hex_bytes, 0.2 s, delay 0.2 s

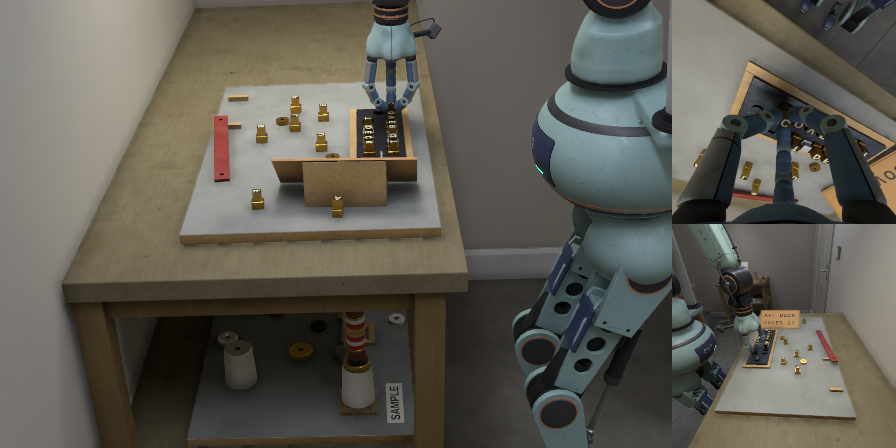R 71 657 1617, -1 100 0, -3 0 -100, 10, tips 0 -11 146, 12 6 147, -14 7 147. Base. Camera 722, -2 49 87, 100 4 0

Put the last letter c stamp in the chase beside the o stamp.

7F880A81C800800800FFF800800800800800800800800800800800800
